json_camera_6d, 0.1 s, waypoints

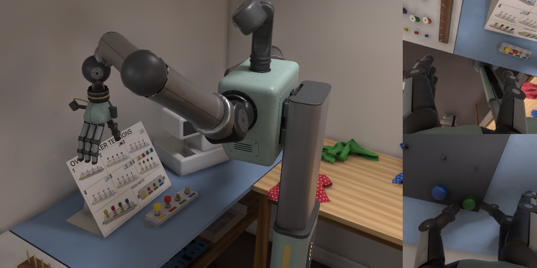R 151 -9 2371, -2 90 43, -27 41 -87, 37, tips 0 -28 145, 23 98 133, 0 27 147, -23 102 129. L -287 36 1351, -2 90 43, 40 -39 83, 126, tips 0 76 145, 23 -74 147, 0 -74 147, -23 -74 147. Base. Camera 1047, 2 -90 -43
{"right": {"position": [0.151, -0.009, 2.371], "rotation": [0.962, 0.137, -0.237, -0.273, 0.412, -0.869], "gripper": 0.037, "thumb": [0.000, -0.028, 0.145], "index": [0.023, 0.098, 0.133], "middle": [0.000, 0.027, 0.147], "ring": [-0.023, 0.102, 0.129]}, "left": {"position": [-0.287, 0.036, 1.351], "rotation": [-0.915, -0.185, 0.357, 0.402, -0.386, 0.830], "gripper": 0.126, "thumb": [0.000, 0.076, 0.145], "index": [0.023, -0.074, 0.147], "middle": [0.000, -0.074, 0.147], "ring": [-0.023, -0.074, 0.147]}, "base": [0.000, 0.000, 0.000]}

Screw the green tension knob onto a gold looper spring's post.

{"right": {"position": [0.151, -0.004, 2.373], "rotation": [0.962, 0.137, -0.235, -0.271, 0.413, -0.869], "gripper": 0.037, "thumb": [0.000, -0.028, 0.144], "index": [0.023, 0.102, 0.129], "middle": [0.000, 0.026, 0.147], "ring": [-0.023, 0.102, 0.129]}, "left": {"position": [-0.287, 0.037, 1.350], "rotation": [-0.915, -0.186, 0.357, 0.402, -0.387, 0.830], "gripper": 0.126, "thumb": [0.000, 0.076, 0.145], "index": [0.023, -0.074, 0.147], "middle": [0.000, -0.074, 0.147], "ring": [-0.023, -0.074, 0.147]}, "base": [0.000, 0.000, 0.001]}
